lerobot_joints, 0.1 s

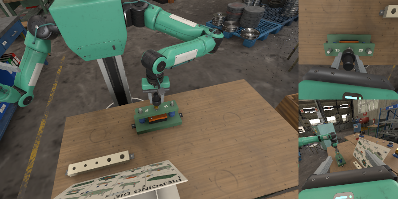R joints 27 38 16 122 -74 81 -24, 500 -273 418, 37 91 -16, 93 -38 2, 110. L joints 69 50 -68 117 -99 101 54, 506 224 175, -1 1 -100, -17 -99 0, 41. Torso joints 698. Base. Camera 963 132 697, -67 9 -74, 21 97 -8
{"right_j1.pos": 26.8, "right_j2.pos": 37.7, "right_j3.pos": 16.3, "right_j4.pos": 121.9, "right_j5.pos": -74.3, "right_j6.pos": 80.9, "right_j7.pos": -24.3, "right_grip.pos": 100, "left_j1.pos": 69.3, "left_j2.pos": 49.7, "left_j3.pos": -68.4, "left_j4.pos": 117.3, "left_j5.pos": -99.2, "left_j6.pos": 101.3, "left_j7.pos": 54.4, "left_grip.pos": 37, "t1.pos": 698.3, "forward.pos": 0.0, "left.pos": 0.0, "turn_left.pos": 0.0}

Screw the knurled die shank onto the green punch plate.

{"right_j1.pos": 26.7, "right_j2.pos": 37.7, "right_j3.pos": 16.4, "right_j4.pos": 121.9, "right_j5.pos": -74.3, "right_j6.pos": 80.9, "right_j7.pos": -24.3, "right_grip.pos": 100, "left_j1.pos": 68.3, "left_j2.pos": 49.3, "left_j3.pos": -69.0, "left_j4.pos": 117.5, "left_j5.pos": -100.3, "left_j6.pos": 100.2, "left_j7.pos": 54.6, "left_grip.pos": 28, "t1.pos": 698.5, "forward.pos": 0.0, "left.pos": -0.1, "turn_left.pos": 0.0}
